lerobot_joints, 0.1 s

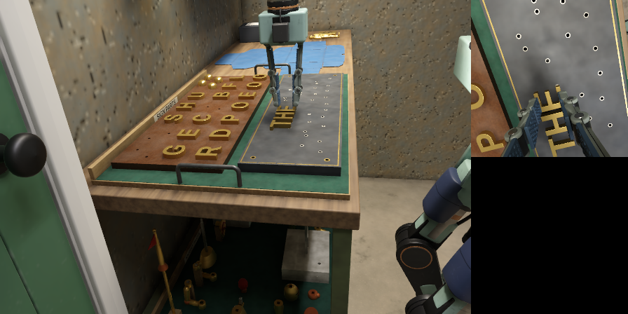R joints 35 32 33 119 -28 37 -73, 446 -52 920, 0 1 -100, -100 1 0, 30. Torso joints 396. Base. Camera 327 777 1202, 26 -85 -46, -96 -24 -9
{"j1.pos": 34.9, "j2.pos": 32.0, "j3.pos": 32.8, "j4.pos": 118.6, "j5.pos": -27.8, "j6.pos": 37.1, "j7.pos": -72.9, "grip.pos": 21, "t1.pos": 396.0, "forward.pos": 0.0, "left.pos": 0.0, "turn_left.pos": 0.0}

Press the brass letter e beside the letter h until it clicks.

{"j1.pos": 34.9, "j2.pos": 32.0, "j3.pos": 32.8, "j4.pos": 118.6, "j5.pos": -27.8, "j6.pos": 37.1, "j7.pos": -72.9, "grip.pos": 22, "t1.pos": 396.0, "forward.pos": 0.2, "left.pos": 0.0, "turn_left.pos": 0.0}
